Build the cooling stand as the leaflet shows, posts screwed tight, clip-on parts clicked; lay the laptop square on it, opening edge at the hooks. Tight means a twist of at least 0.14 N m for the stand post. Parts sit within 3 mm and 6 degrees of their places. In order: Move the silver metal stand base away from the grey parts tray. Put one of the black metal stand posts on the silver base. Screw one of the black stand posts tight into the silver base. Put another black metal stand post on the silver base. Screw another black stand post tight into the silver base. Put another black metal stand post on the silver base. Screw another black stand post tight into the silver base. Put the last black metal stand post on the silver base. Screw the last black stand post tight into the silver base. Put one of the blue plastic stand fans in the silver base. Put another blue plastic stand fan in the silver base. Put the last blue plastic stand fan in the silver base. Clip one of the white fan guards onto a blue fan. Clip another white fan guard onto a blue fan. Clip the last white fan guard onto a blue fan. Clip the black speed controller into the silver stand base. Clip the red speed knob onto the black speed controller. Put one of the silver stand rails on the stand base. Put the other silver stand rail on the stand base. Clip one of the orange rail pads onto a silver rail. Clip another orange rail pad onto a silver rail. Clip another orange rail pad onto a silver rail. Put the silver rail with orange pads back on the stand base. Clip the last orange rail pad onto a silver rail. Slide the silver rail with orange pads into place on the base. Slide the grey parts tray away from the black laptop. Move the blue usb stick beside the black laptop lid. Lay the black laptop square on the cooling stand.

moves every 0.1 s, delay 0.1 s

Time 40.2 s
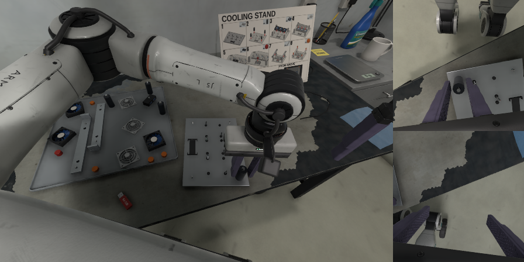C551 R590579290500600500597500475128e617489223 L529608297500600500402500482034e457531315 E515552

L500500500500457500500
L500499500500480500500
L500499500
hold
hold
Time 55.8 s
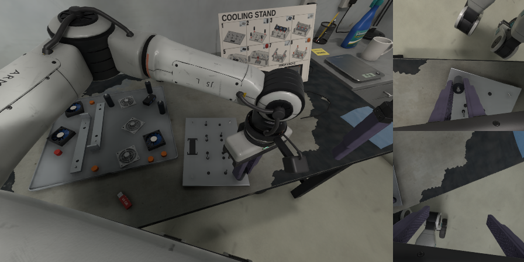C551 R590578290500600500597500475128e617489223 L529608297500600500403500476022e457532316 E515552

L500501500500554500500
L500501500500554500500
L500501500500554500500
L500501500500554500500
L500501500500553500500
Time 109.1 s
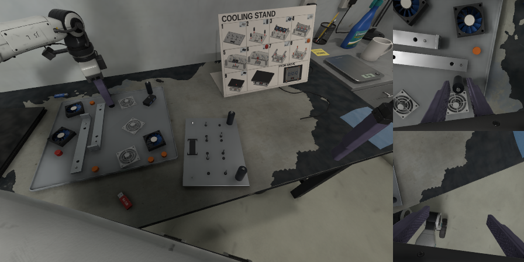C551 R590579290500600500597500475128e617489223 L412610373500600500449500586037e391534301 E515552

hold
hold
L500498499
L501486498500497500500
L504474497500494500500
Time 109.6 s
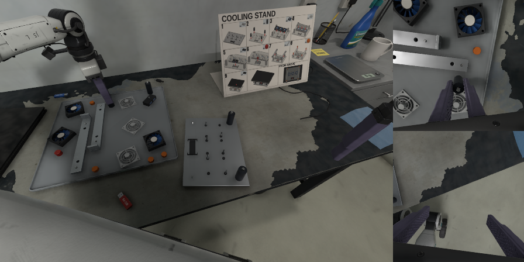C551 R590579290500600500597500475128e617489223 L412608373500600500447500585022e391533301 E515552

L513467488500490500500
L523468478500485500500e490486491
L531479471500482500500e489489489
L536492466499480500500e492494492
L537499464499479500500
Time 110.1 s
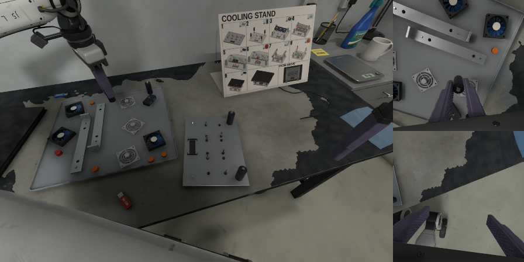C551 R590579290500600500597500475128e617489223 L425595361499600501425499566022e386527296 E515552

L538500464499477499500
L539500464499475499500
L539501464499474499500
L539501464499474499500
L538501464499474499500
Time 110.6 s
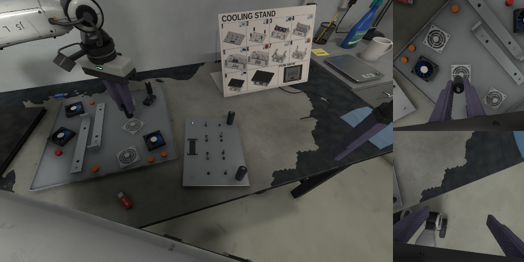C551 R590579290500600500597500475128e617489223 L447595341499600501403499525022e386527296 E515552

L538500464499473500500e511492509
L539500464499473500500
L538500465500474500500
L538500465500474499500
L538500464499475499500
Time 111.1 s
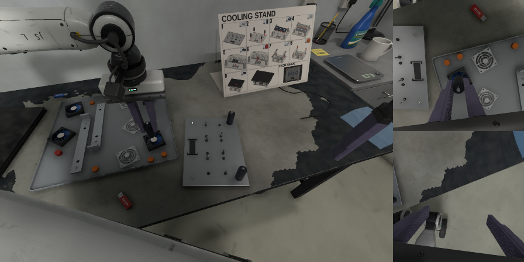C551 R590579290500600500597500475128e616489223 L468595321499600501403500474022e395523303 E515552

L538500464499476499500
L538500465500478500500e534491517
L538500465500480500500e539489516
L537500465499482499500e541490513
L534501467499484499500
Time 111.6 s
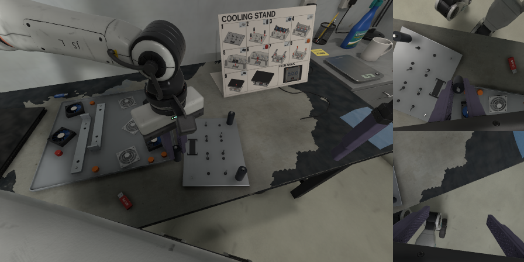C551 R590579290500600500597500475128e616489223 L489595301499600501421500438022e416518312 E515552

L525505476499488499500
L514511487500493499500
L504514497
L499512502
L498507503
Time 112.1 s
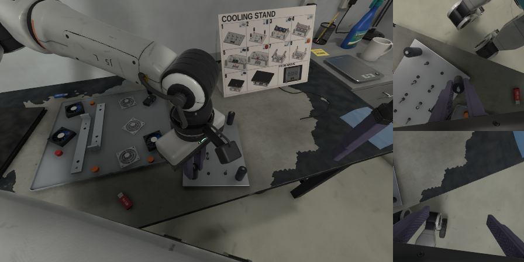C551 R590579290500600500597500475128e617489223 L496601295500600500429500429022e425520315 E515552

hold
hold
hold
L499504502
L498509504
L498511504
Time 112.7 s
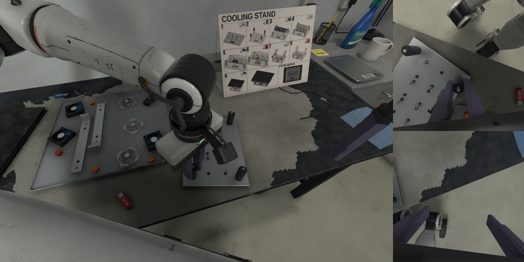C551 R590579290500600500597500475128e617489223 L496603296500600500429500429022e424522315 E515552

L498509503
L499505501
L500502500
hold
hold
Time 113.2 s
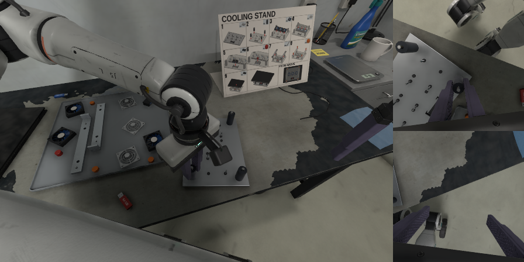C551 R590579290500600500597500475128e617489223 L495606297500600500429500429022e424523315 E515552

L500501500
L500503500
L500505500
L500505500
hold
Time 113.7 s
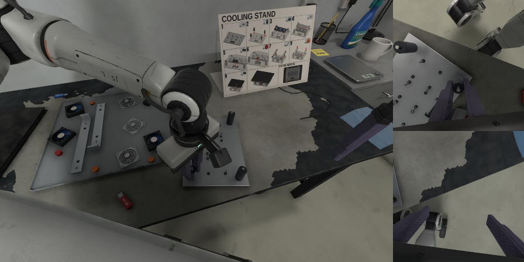C551 R590579290500600500597500475128e617489223 L495608297500600500429500429022e424524315 E515552

hold
L500502500500523500500
L500502500500547500500e500501500
L500502500500555500500
L501502500500556500500
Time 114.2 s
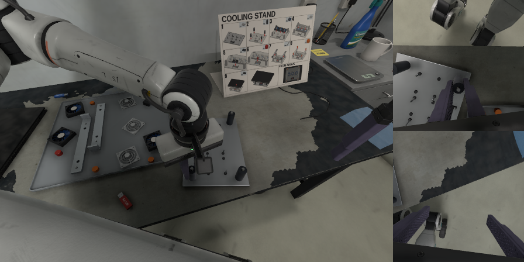C551 R590579290500600500597500475128e617489223 L495608297500600500402500478022e424524315 E515552

L501502500500557500500
L500502500500557500500e500501500
L500502500500556500500
L500502500500556500500
L500502500500556500500e501501500
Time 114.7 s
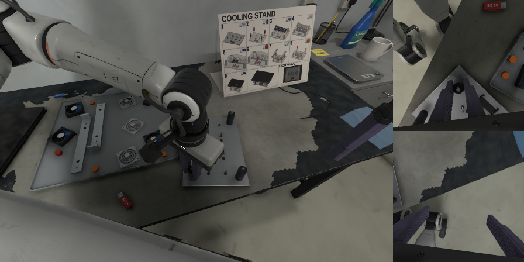C551 R590579290500600500597500475128e617489223 L495608297500600500435500576022e424525316 E515552

L500502500500557500500
L500502500500557500500
L500502500500556500500
L500502500500556500500e501500500
L500502500500556500500
